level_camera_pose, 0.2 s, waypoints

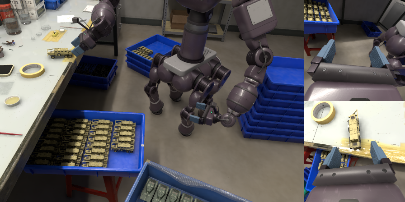R -346 545 1004, -79 57 -22, -27 0 96, 80. L 290 808 864, -88 14 46, 45 -8 89, 94. Camera 1369, 4 65 76, 100 -7 0
R414636501421557478473500596080 L572702466412514546545492589094

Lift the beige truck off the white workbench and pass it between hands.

R408637500420557480476500597080 L573702466
